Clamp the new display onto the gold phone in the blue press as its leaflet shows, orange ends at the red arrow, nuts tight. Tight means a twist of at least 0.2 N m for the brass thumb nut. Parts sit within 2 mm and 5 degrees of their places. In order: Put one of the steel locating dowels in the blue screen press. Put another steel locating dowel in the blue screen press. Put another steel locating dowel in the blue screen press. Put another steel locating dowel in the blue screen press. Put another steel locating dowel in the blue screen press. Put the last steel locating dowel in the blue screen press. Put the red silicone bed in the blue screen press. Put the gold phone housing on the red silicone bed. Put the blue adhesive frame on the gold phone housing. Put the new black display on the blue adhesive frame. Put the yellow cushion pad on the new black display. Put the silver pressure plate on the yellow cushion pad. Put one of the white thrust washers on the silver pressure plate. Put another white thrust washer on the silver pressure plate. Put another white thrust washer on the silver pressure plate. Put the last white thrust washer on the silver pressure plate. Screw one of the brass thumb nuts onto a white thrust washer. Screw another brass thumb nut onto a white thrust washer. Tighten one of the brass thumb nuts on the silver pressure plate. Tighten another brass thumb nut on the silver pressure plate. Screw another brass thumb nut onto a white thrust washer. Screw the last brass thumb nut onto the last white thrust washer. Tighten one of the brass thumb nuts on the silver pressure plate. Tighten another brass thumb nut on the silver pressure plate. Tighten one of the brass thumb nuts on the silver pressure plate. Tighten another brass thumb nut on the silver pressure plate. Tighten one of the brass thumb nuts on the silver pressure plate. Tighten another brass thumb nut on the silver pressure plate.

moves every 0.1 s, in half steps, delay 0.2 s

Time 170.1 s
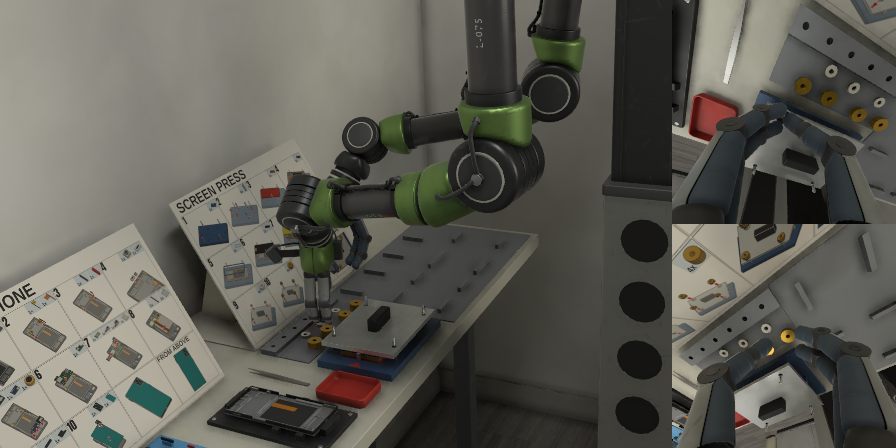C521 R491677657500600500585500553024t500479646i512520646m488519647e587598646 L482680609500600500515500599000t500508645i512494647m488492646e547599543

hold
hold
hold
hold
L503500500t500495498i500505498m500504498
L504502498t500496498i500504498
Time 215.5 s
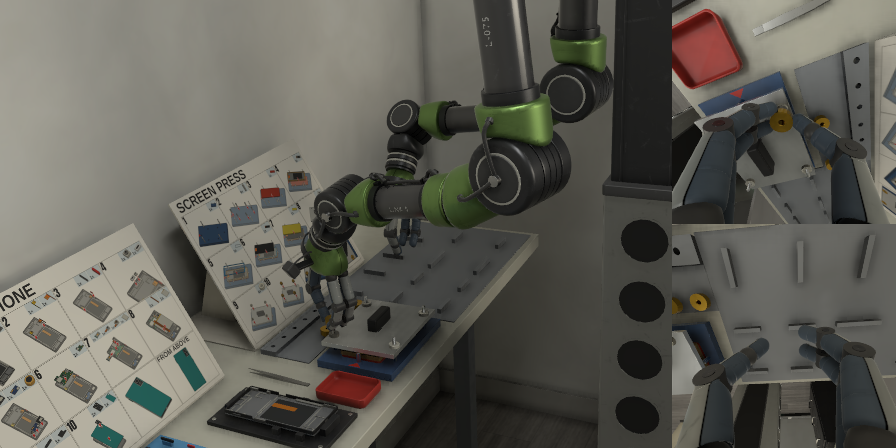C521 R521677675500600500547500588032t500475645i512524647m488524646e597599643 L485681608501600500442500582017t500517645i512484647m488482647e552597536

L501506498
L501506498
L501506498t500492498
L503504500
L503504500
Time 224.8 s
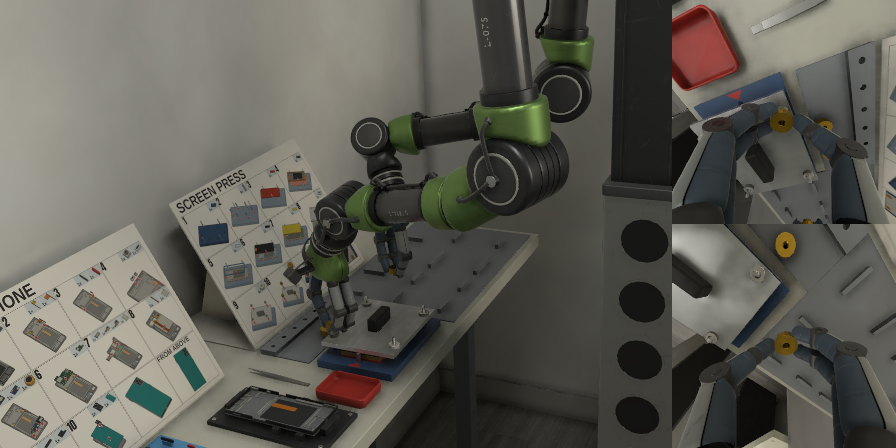C521 R516677645500600500463500593017t500483644i512517646m488517646e591599645 L485684608500600500442500582017t500517645i512484646m488482647e552598537

R533500430500456500500
R531504428498456499500
R530508433498456499500
R524514445498464499500
R519516462500476500500
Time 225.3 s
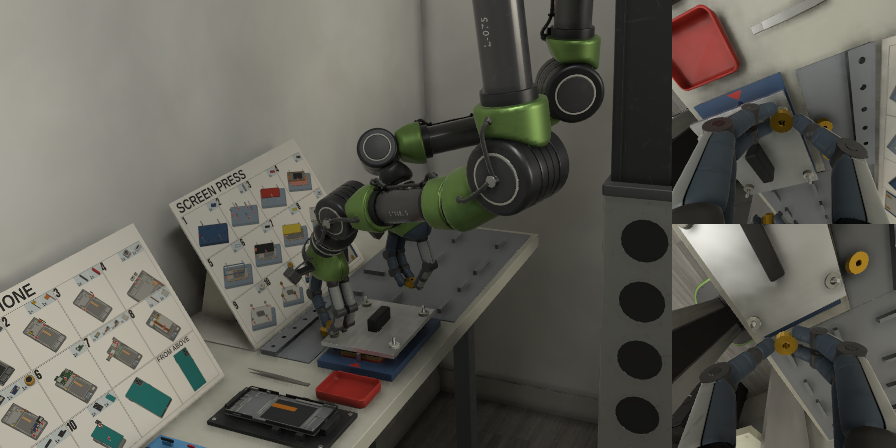C521 R523677628500600500433500574017t500483644i512517646m488517646e594599644 L485684608500600500442500582017t500517645i512484646m488482647e552598537

R511514476500486500500
R507508488
R502504494497496500500
hold
R501500498
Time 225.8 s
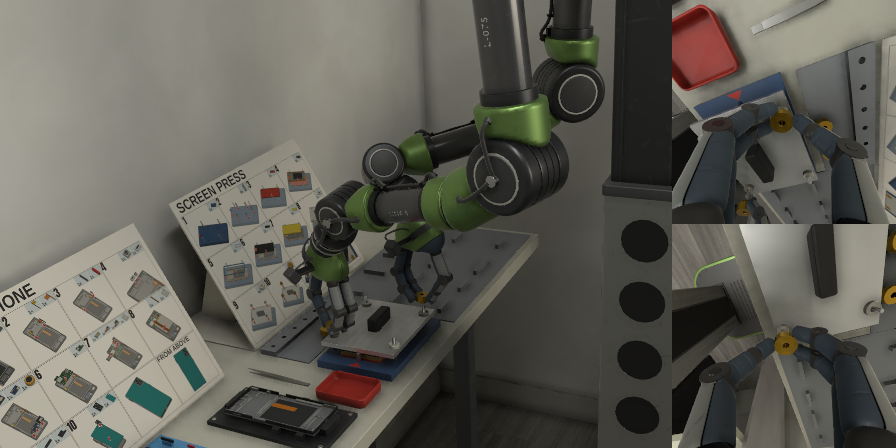C521 R526680621500600500422500563017t500483644i512517646m488517646e593599644 L485684608501600500442500582017t500517645i512484646m488482647e552598537

R503498500500500500500
hold
hold
R501500498
Rt500505499m500494498
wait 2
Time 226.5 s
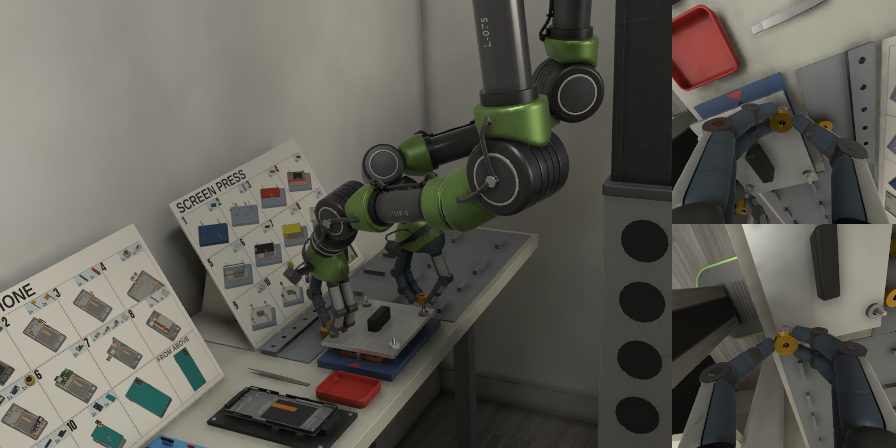C521 R526680621500600500422500562017t500483644i512517646m488517646e593599644 L485684608501600500442500582017t500517645i512484646m488482647e552598537

R503502500502500501500
hold
R503504500
hold
R501504498
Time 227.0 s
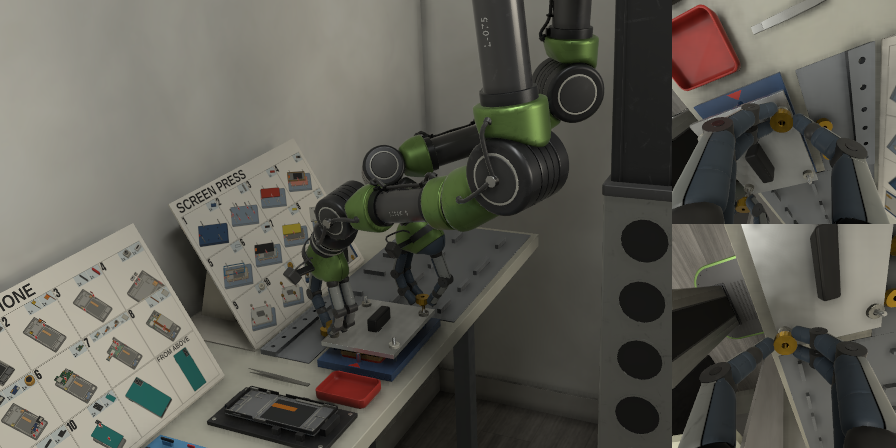C521 R526681621500600500422500562017t500482645i512517646m488516646e593599644 L485684608501600500442500582017t500517645i512484646m488482647e552598537

R501504498
R501506498
R503506500
R503506500m500496499
R503508500t500505499i500496499
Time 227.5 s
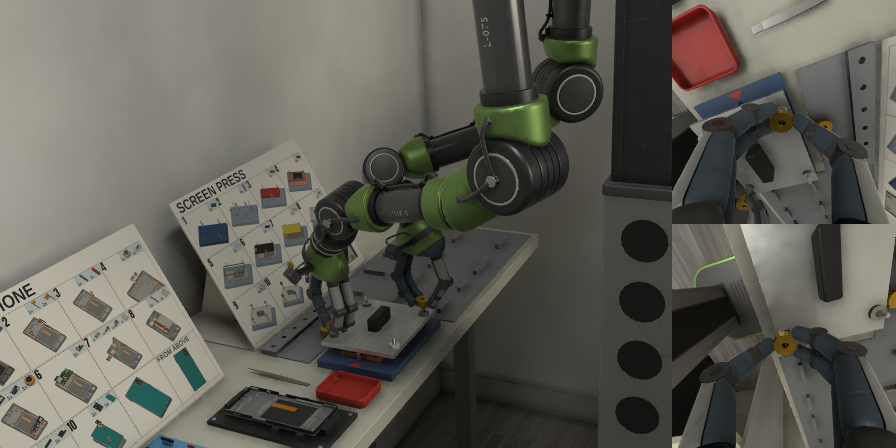C521 R526682621500600500422500562017t500482645i512517646m488516645e593599644 L485684608501600500442500582017t500517645i512484646m488482647e552598537

R500506500t500504499
R500504500
R501504498m500496499
R501502498
hold
